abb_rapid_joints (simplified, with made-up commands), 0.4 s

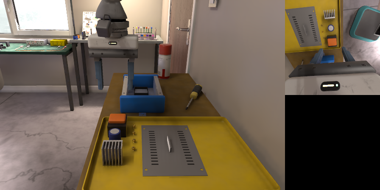R joints -23 36 106 0 39 -87, 539 208 146, -1 0 -100, -94 -34 1, 63. Torso joints 506. Camera 754 -218 332, -29 86 -41, 95 32 2
MoveAbsJ [-23.5,35.7,105.9,-0.1,38.7,-86.5], v10, fine, tool0;
g_MoveTo 62.9;
Set_torso [506.2];

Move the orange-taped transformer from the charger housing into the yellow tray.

Stop;
